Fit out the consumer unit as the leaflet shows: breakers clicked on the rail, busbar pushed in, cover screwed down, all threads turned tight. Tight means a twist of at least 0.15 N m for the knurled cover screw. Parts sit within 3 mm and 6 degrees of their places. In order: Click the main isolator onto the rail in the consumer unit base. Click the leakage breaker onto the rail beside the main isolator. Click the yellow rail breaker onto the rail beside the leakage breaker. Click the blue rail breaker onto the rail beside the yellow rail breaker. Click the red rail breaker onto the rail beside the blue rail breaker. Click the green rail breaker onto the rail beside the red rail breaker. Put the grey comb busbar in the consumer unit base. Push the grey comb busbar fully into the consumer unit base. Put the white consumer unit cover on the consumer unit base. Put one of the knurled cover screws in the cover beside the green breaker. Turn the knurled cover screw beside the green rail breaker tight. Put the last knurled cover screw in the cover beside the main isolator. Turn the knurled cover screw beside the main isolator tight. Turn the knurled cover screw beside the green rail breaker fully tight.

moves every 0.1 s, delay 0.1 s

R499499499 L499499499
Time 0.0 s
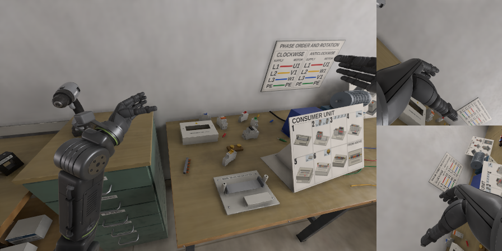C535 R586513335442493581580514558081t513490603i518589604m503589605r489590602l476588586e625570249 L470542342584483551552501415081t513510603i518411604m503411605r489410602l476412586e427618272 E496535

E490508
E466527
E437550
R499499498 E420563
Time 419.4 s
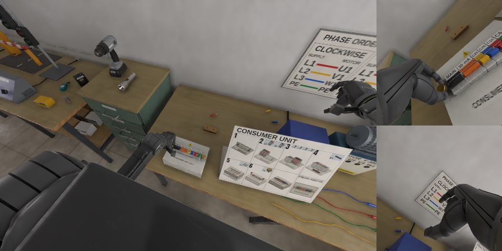C555 R612578330518589543534454582042t513502604i513577605m505537563r492534556l482533550e625557222 L478661334500600500462500407007t511475605i516449606m506462558r492466552l482466546e424621253 E522555

Lt499485497i502514496
hold
Lt501485497i500514495
Lt496497499i503502499
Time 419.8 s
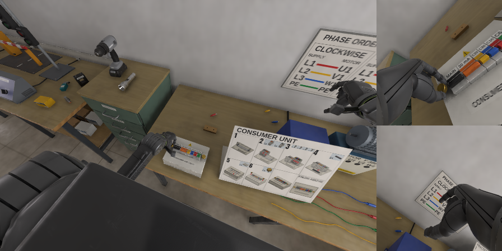C555 R612578330518589543534454582042t513502604i513577605m505537563r492534556l482533550e625557222 L478661334500600500462500407003t506473605i521452606m506462558r492466553l482466547e424621253 E522555

Lt494500500i504499500
Lt493501500i504497500
Lt498503500i501495500
Lt505506499i496492500
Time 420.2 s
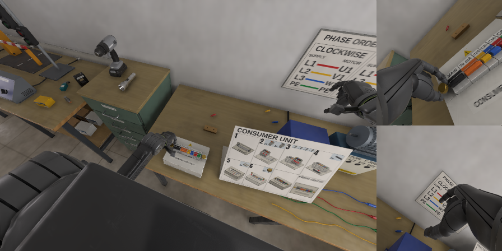C555 R612578330518589543534454582042t513502604i513577605m505537563r492534556l482533550e625557222 L478661334500600500463500407003t499474605i524453605m506462558r492466553l482466547e424621252 E522555

Lt512506500i491491501
Lt513505500i489493501
Lt509500500i492500500
Lt505493498i498508498
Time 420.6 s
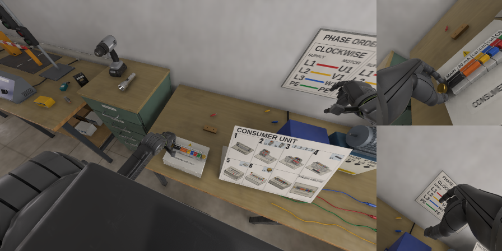C555 R612578330518589543534454582042t513502604i513577605m505537563r492534556l482533550e625557222 L478661334500600500462500407014t511479605i514444606m506462558r492466553l482466547e424621253 E522555

Lt502487497i501514497
Lt501486497i502514497
Lt498489497
Lt497489497i502513496
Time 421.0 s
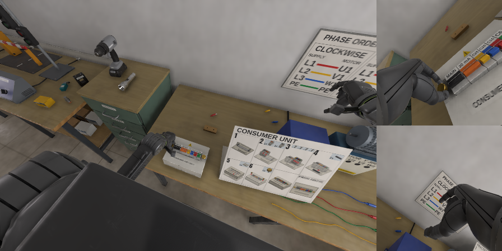C555 R612578330518589543534454582042t513502604i513577605m505537563r492534556l482533550e625557222 L478661334500600500462500407007t514475604i513448606m506462558r492466553l482466547e424621253 E522555

Lt497488497i503513495
Lt497487497i504514495
Lt497486497
Li503514496
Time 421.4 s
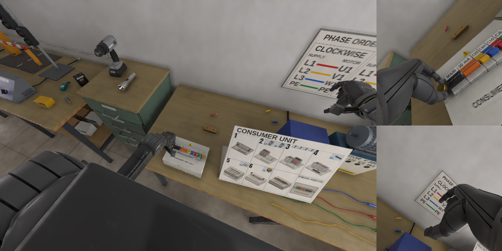C555 R612578330518589543534454582042t513502604i513577605m505537563r492534556l482533550e625557222 L478661334500600500462500407007t510475605i516449606m506462558r492466553l482466547e424621253 E522555

Lt499485497
Li500514496
Lt502485497i498513495
Lt496499500i504500500
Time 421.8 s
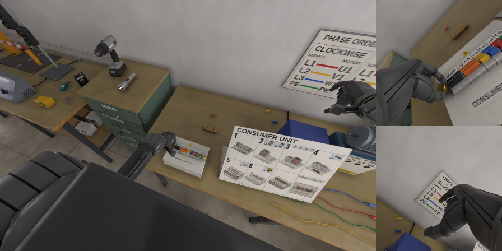C555 R612578330518589543534454582042t513502604i513577605m505537563r492534556l482533550e625557222 L478661334500600500462500407003t504472605i522452606m506462558r492466553l482466547e424621253 E522555

Lt494501500i505498500
Lt496502500i504497500
Lt502505500i499493500
Lt509507499i493491500
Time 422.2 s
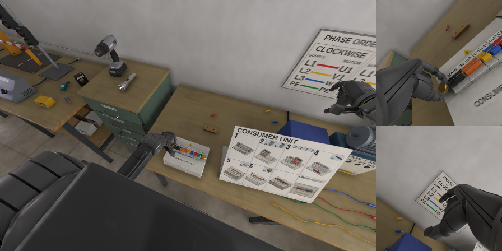C555 R612578330518589543534454582042t513502604i513577605m505537563r492534556l482533550e626557222 L478661334500600500463500407004t500474605i524452605m506462558r492466553l482466547e424621252 E522555

Lt513506499i489492500
Lt511503499i490497500
Lt506496499i495504499
Lt503489498i500511498
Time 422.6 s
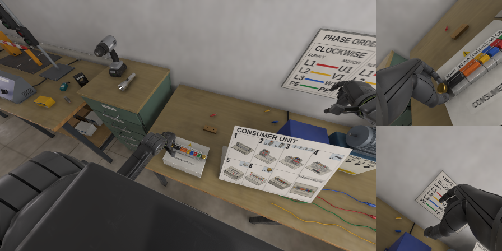C555 R612578330517589543534454582042t513502604i513577605m505537563r492534556l482533550e625557222 L478661334500600500462500407013t513479604i513444605m506462558r492466553l482466547e424621253 E522555

Lt501486497i502515497
Lt498488498
hold
Lt497488497i502513496
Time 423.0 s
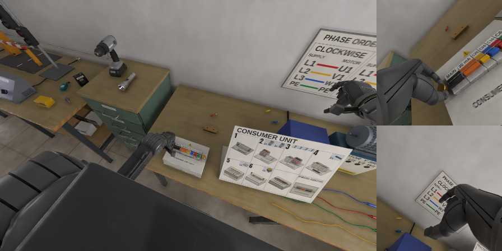C555 R612578330518589543534454582042t513502604i513577605m505537563r492534556l482533550e625557222 L478661334500600500462500407007t513475604i513448606m506462558r492466553l482466547e424621253 E522555

Li503513496
Lt497487497i504514496
Lt497486497i504514495
Lt498485497i502514495
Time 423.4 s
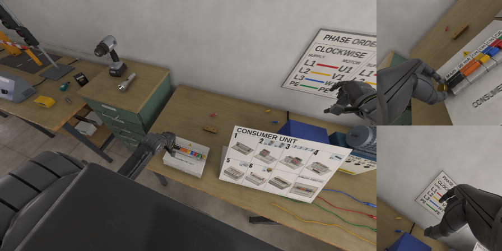C555 R612578330518589543534454582042t513502604i513577605m505537563r492534556l482533550e625557222 L478661334500600500462500407006t509474605i518449606m506462558r492466553l482466547e424621253 E522555

Li500514495
Lt502485497i499514496
Lt496498500i503502500
Lt494500500i504499500
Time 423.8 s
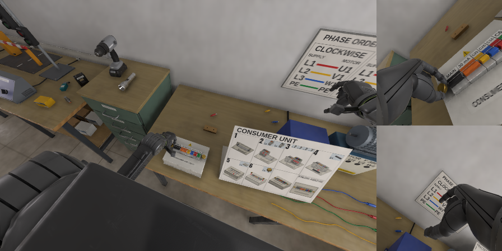C555 R612578330518589543534454582042t513502604i513577605m505537563r492534556l482533550e625557222 L478661334500600500462500407003t505473605i522452606m506462558r492466553l482466547e424621253 E522555

Lt494501500i504497500
Lt500504500i501495500
L501500498t507506499i495492500
Lt512507499i490491500
